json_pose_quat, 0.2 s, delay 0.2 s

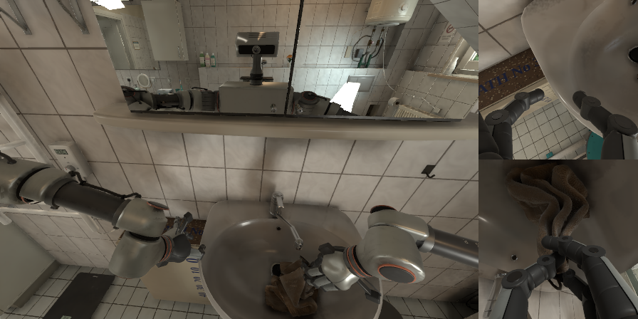R 385 -183 918, 24 38 -89, -84 54 0, 0, tips 0 -1 142, 23 -10 140, 0 16 150, -23 -7 142. L 447 173 918, 58 -26 -77, -52 -84 -11, 36, tips 0 28 145, 23 -102 129, 0 -26 147, -23 -103 129. Base. Head 4 33. Camera 139 6 1451, 84 6 -54, 7 -100 0
{"right": {"position": [0.385, -0.183, 0.918], "rotation": [0.201, -0.466, 0.854, 0.111], "gripper": 0.000, "thumb": [0.000, -0.001, 0.142], "index": [0.023, -0.010, 0.140], "middle": [0.000, 0.016, 0.150], "ring": [-0.023, -0.007, 0.142]}, "left": {"position": [0.447, 0.173, 0.918], "rotation": [0.039, 0.900, -0.277, 0.334], "gripper": 0.036, "thumb": [0.000, 0.028, 0.145], "index": [0.023, -0.102, 0.129], "middle": [0.000, -0.026, 0.147], "ring": [-0.023, -0.103, 0.129]}, "base": [0.000, 0.000, 0.000], "head": [0.069, 0.575]}

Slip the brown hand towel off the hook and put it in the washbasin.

{"right": {"position": [0.405, -0.173, 0.839], "rotation": [0.227, -0.462, 0.849, 0.123], "thumb": [0.000, 0.016, 0.130], "middle": [0.000, -0.010, 0.139], "ring": [-0.023, -0.010, 0.140]}, "left": {"gripper": 0.037, "index": [0.023, -0.102, 0.130], "middle": [0.000, -0.025, 0.147], "ring": [-0.023, -0.104, 0.129]}}
